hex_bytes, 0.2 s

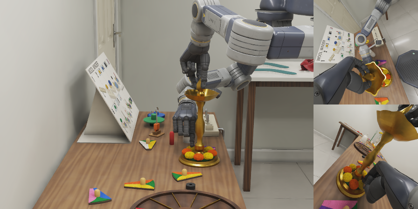R 113 504 1449, 3 94 -35, -18 -33 -92, 0, tips 21 44 81, 17 51 125, 6 43 74, -10 40 66, -22 39 60. L 136 303 1418, 7 97 -22, 29 -24 -93, 21, tips 14 -29 124, 24 -65 126, 5 -64 125, -10 -42 56, -22 -41 51. Base. Camera 1330, 0 25 97, 100 0 0

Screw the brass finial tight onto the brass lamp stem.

800800800800800800FFF80080080080180D8098008008008008008008008008008058017FF80B6A5D70F147FE80E807800800800800800800800800800800800800800800800
